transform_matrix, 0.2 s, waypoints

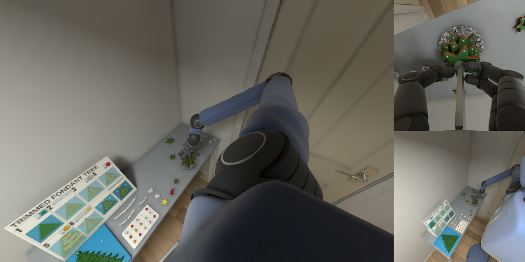R 495 -535 107, 30 -10 -95, 34 94 0, 19, tips 0 -20 158, 15 21 159, -15 22 161. Base. Head -55 43. Camera 101 -79 899, 42 -60 -68, -82 -57 0
matrix: -0.892 0.339 0.298 0.495 0.323 0.941 -0.104 -0.535 -0.316 0.004 -0.949 0.107; gripper: 0.019; thumb: 0.000 -0.020 0.158; index: 0.015 0.021 0.159; middle: -0.015 0.022 0.161
base: 0.000 0.000 0.000
head: -0.966 0.743

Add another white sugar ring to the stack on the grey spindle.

matrix: -0.904 0.310 0.296 0.501 0.296 0.951 -0.093 -0.535 -0.310 0.004 -0.951 0.122; gripper: 0.039; thumb: 0.000 -0.033 0.159; index: 0.015 0.032 0.160; middle: -0.015 0.032 0.161
